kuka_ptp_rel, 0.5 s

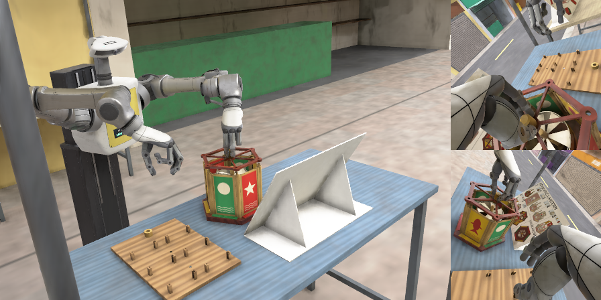R joints 111 92 -104 100 119 -51 -11, 640 -433 253, 0 0 -100, 83 56 0, 39, tips 14 23 134, 26 79 135, 7 79 135, -11 43 71. L joints 95 21 -66 71 88 -61 9, 720 -163 216, 0 -3 -100, -47 88 -2, 13, tips 16 -35 134, 26 -65 135, 6 -66 135, -12 -41 66. Torso joints 590. Base. Camera 1340 -1319 728, -45 82 -36, 89 46 -7

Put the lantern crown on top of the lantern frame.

R: PTP_REL {A1 -0.15, A2 -0.02, A3 -0.08, A4 0.08, A5 -0.07, A6 0.23, A7 0.00}
L: PTP_REL {A1 -0.67, A2 0.06, A3 -1.35, A4 0.63, A5 -0.31, A6 1.50, A7 0.41}
L: GRIP(0.0)
SET_torso({t1 1.7})
